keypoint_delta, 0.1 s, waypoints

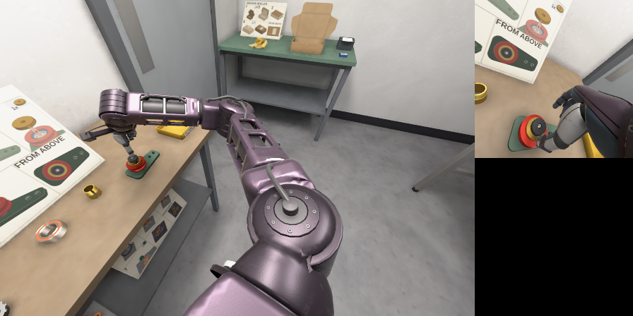R -348 381 385, -5 100 -6, -69 1 73, 36, tips 13 6 105, 13 73 106, 5 36 62, -9 33 55, -18 33 50. Base. Camera 481, 0 74 67, 100 0 0

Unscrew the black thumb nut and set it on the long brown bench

R490502488508501518516500513t500500500i500500500m500500500r500500501l500500500 B499499500
